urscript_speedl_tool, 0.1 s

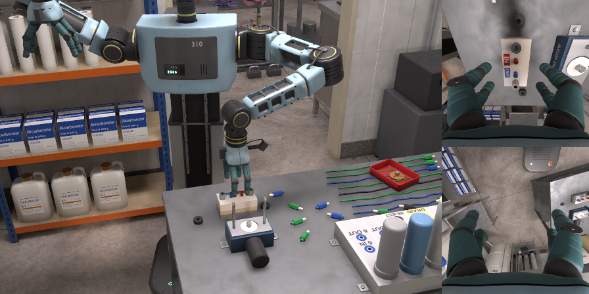R -458 418 1254, 0 100 0, 100 0 -3, 112, tips 19 -66 131, 19 66 131, -19 66 131, -19 -66 131. L 30 802 1175, 0 100 0, 22 0 -98, 75, tips 18 46 131, 19 -46 131, -19 -46 131, -19 45 131. Base. Camera 908, -1 50 87, 100 2 0

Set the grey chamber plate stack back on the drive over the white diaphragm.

speedl(in_tool([0.000, 0.000, 0.000, 0.00, 0.00, 0.00]), a=5) # right
rq_move(0) # right
set_thumb([0.000, 0.000, 0.000]) # right
set_index([0.000, 0.000, 0.000]) # right
set_middle([0.000, 0.000, 0.000]) # right
set_ring([0.000, 0.000, 0.000]) # right
speedl(in_tool([-0.003, 0.004, 0.058, 0.00, 0.00, 0.00]), a=5) # left
rq_move(82) # left
set_thumb([0.000, 0.000, 0.000]) # left
set_index([0.000, 0.000, 0.000]) # left
set_middle([0.000, 0.000, 0.000]) # left
set_ring([0.000, 0.000, 0.000]) # left
set_base([0.000, 0.000, 0.00])
